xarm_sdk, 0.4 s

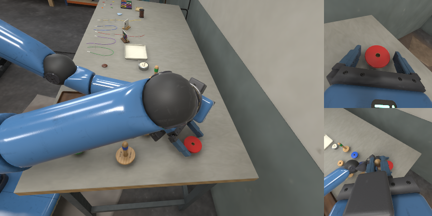R 810 126 259, 40 68 -62, 86 -50 0, 18. L 868 140 29, 76 -44 -47, -50 -87 0, 93. Camera 705 -186 558, 4 67 -74, 99 9 14
right.set_servo_cartesian([809.8, 125.7, 259.2, 179.9, -51.9, 60.0])
right.set_gripper_position(164)
left.set_servo_cartesian([867.6, 139.6, 28.8, -179.5, -61.9, -30.5])
left.set_gripper_position(844)

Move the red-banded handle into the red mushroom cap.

right.set_servo_cartesian([809.8, 125.8, 259.3, 179.8, -51.8, 59.9])
right.set_gripper_position(0)
left.set_servo_cartesian([867.6, 139.7, 28.8, -179.5, -61.9, -30.5])
left.set_gripper_position(419)
